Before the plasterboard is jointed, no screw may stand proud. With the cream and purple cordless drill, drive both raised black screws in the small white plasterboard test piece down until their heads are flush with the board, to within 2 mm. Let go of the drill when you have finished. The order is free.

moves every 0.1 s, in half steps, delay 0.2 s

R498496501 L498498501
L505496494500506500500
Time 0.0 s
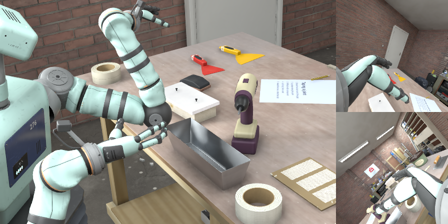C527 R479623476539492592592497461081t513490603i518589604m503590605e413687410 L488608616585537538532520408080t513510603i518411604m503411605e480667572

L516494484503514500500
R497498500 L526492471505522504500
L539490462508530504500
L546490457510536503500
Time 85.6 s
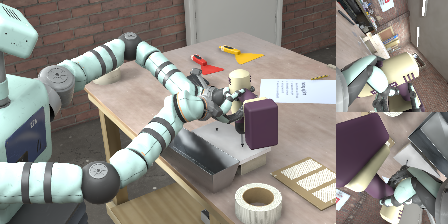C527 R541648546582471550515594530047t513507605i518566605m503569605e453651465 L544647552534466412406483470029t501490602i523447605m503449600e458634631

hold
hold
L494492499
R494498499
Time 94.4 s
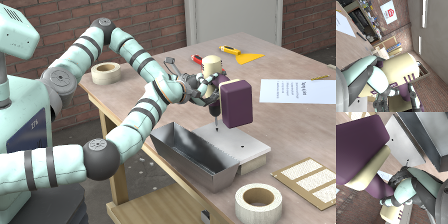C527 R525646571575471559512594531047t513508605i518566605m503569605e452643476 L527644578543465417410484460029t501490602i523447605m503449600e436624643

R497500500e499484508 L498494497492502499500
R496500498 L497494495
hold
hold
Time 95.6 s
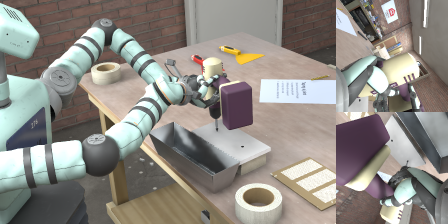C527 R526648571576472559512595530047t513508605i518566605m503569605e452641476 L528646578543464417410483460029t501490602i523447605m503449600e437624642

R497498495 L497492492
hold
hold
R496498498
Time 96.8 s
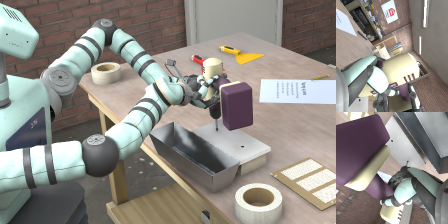C527 R526648571576472559512595530047t513508605i518566605m503569605e452641476 L528646578543464417410483460029t501490602i523447605m503449600e437625642

hold
hold
R496500498 L497494495
hold
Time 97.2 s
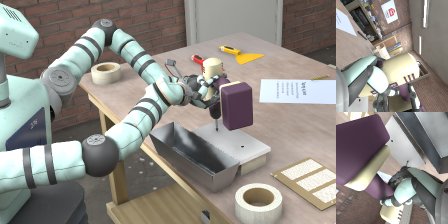C527 R526648571576472559512595530047t513508605i518566605m503569605e452641476 L528646578543464417410483460029t501490602i523447605m503449600e437625642

hold
hold
hold
hold
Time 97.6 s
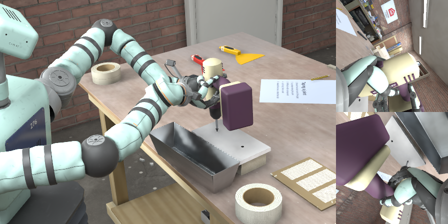C527 R526648571576472559512595530047t513508605i518566605m503569605e452641476 L528646577543464417410483460029t501490602i523447605m503449600e437625642

hold
R496502498 L497496495
hold
Rt504537491m500490498
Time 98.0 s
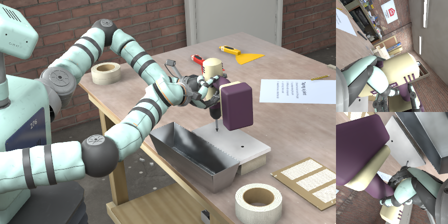C527 R526648571576472559512595530047t513508605i518565605m503569605e452641476 L528646578543464417410483460029t501490602i523447605m503449600e437625642

L496496498
hold
R497502500
Rt504538490 L498496497
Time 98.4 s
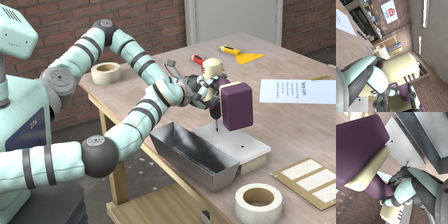C527 R526648570576472559512595530047t513507605i518565605m503568605e452641476 L528647577543464417410483460029t501490602i523447605m503449600e437625642

hold
hold
L496496498
R496500501
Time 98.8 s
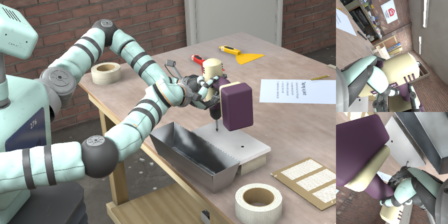C527 R526648570576472559512595530047t513507605i518565605m503568605e452641476 L528647577543464417410483460029t501490602i523447605m503449600e437625642

hold
hold
hold
R496500501 L496496498
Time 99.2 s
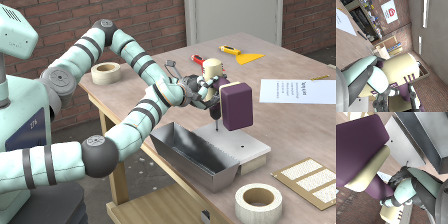C527 R526648571576472559512595530047t513507605i518565605m503568605e452641476 L528647578543464417410483460029t501490602i523447605m503449600e437625642

hold
hold
L498496497494500499500
R497500500
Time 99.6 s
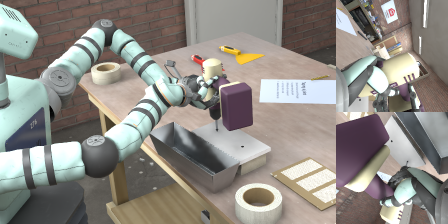C527 R526648571576472559512595530047t513507605i518565605m504568605e452642477 L528647578543464417410483460029t501490602i523447605m503449600e437625642

hold
hold
hold
hold
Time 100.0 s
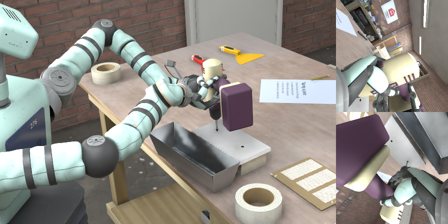C527 R526649571576472559512595530047t513507605i518565605m504568605e452642477 L528647578543464417410483460029t501490602i523447605m503449600e437625642

hold
hold
hold
hold
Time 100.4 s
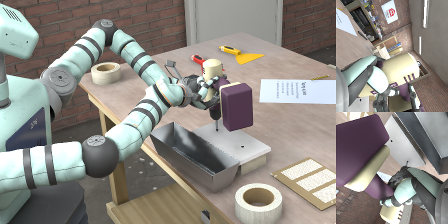C527 R526649571576472559512595530047t513507605i518565605m504568605e452642477 L528647578543464417410483460029t501490602i523447605m503449600e437625642

R496500498 L497494495
hold
hold
hold
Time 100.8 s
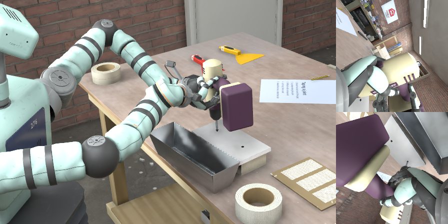C527 R526649571576472559512595530047t513507605i518565605m504568605e452642476 L528647578543464417410483460029t501490602i523447605m503449600e437625642

hold
L495494496
R494500499
hold
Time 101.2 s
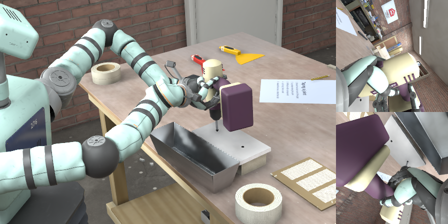C527 R526649571576472559512595530047t513507605i518565605m504568605e452642476 L528647578543464417410483460029t501490602i523447605m503449600e437625642

hold
L498494497
hold
hold
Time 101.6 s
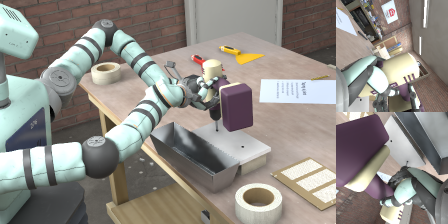C527 R526649571576472559512595530047t513507605i518565605m504568605e452642476 L528648578543464417410483460029t501490602i523447605m503449600e437625642

R496500498
L497494495
hold
hold
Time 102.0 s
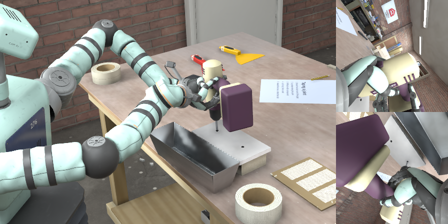C527 R526649571576472559512595530047t513507605i518565605m504568605e452642476 L528648578543464417410483460029t501490602i523447605m503449600e438625642

L496494498
hold
Rt506538490
hold
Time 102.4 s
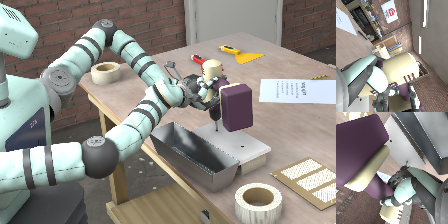C527 R526649571576472559512595530047t513507605i518565605m504568605e452642476 L528648578543464417410483460029t501490602i523447605m503449600e438625642

hold
R496500501
L495494496
hold
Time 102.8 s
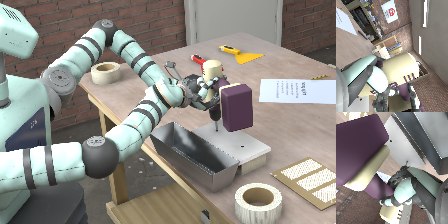C527 R526650571576472559512595530047t513507605i518565605m504568605e452642476 L528648578543464417410483460029t501490602i523447605m503449600e438625642

hold
L496494498
R496500498
hold
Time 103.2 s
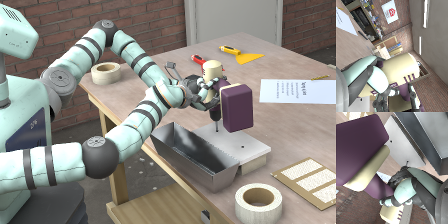C527 R526650571576472559512595530047t514507605i518565605m504568605e452642477 L528648578544464417410483460029t501490602i523447605m503449600e438625642

hold
Re500490503 L496494498
R496500501
hold
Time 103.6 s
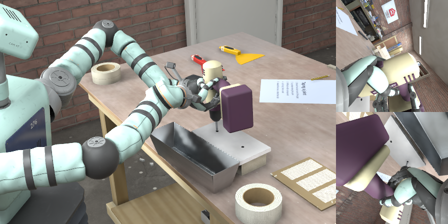C527 R526650571576472559512595530047t513507605i518565605m504568605e452642476 L528648578544464417410483460029t501490602i523447605m503449600e438626642

Re499490506 L496494498
R496500498
hold
L496494498
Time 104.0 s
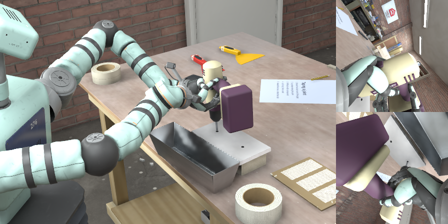C527 R526650571576472559512595530047t513507605i518565605m504568605e452640476 L528649578544464417410483460029t501490602i523447605m503449600e438626642

hold
hold
hold
L496494498
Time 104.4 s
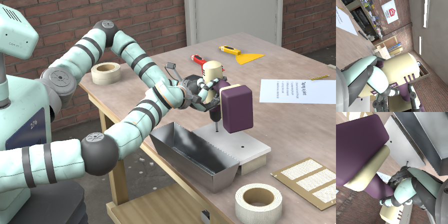C527 R526650571576472559512595530047t513507605i518565605m504568605e452640476 L528649578543464417410483460029t501490602i523447605m503449600e438626642

R496500501
hold
L496496498
hold
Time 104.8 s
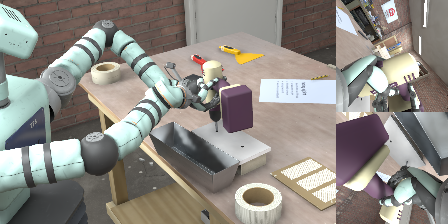C527 R526650571576472559512595530047t514507605i518565605m504568605e452640476 L528649578544464417410483460029t501490602i523447605m503449600e438626642

R497502500
hold
hold
hold
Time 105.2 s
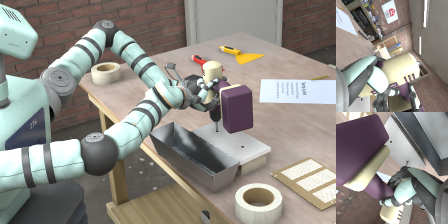C527 R526650571576472559512595530047t514507605i518565605m504568605e452640476 L528649578543464417410483460029t501490602i523447605m503449600e438626642

R496500501t502520498i499490498m500496499
R496498501t500501500i500500501m500500501 L496494498
R497496500t500499500i500501500m500501500 L496492498
R496492501t501500500i500501500m500501500 L496488498
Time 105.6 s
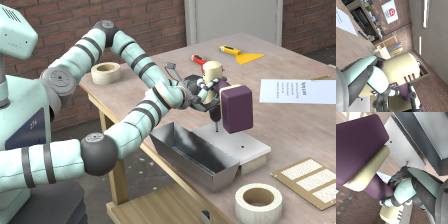C527 R526650571576472559512595530048t513506605i518565605m504568605e452640476 L528649578543464417410483460029t501490602i523447605m503449600e438626642

R494482499t501501500 L495482496
R493474497t501500500i500500499m499500500 L494474495
R493468497500500500500t501496500i500506500m499506500 L494466495
R493464497t500492500i499513500m499512500 L494462495
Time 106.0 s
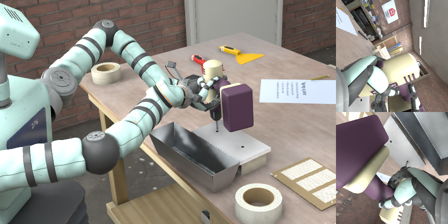C527 R526649571576473559511595530057t513502604i518571606m504573605e452639476 L528647578543464417410483460029t501490602i523447605m503449600e437625642

R493466497t500487498i499519498m500519499 L495464496
R489474495t500492499i499512499m500518498 L496468498
R478486486i500505500m500515498 L498472497
R465498476t500500501i500499501m499509498 L497480495
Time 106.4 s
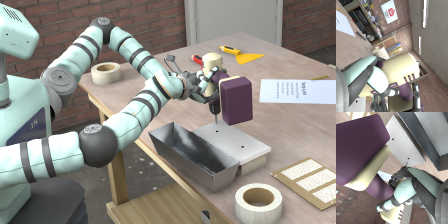C527 R526643571576473559511595529081t513493604i518586605m504587605e452635476 L528642578543464417410483460029t501490602i523447605m503449600e435623643

R452506463m499501500
R441514456m500492501 L495488493
R441516456m500490501
R448512461m500492501
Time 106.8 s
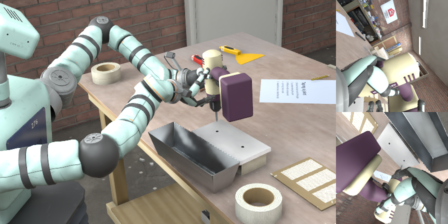C527 R516645564576473559511595529081t513491604i518587605m503595604e454637464 L528640578543464417410483460029t501490602i523447605m503449600e434622643

R464508474
R478504486
R488500494
L496490498
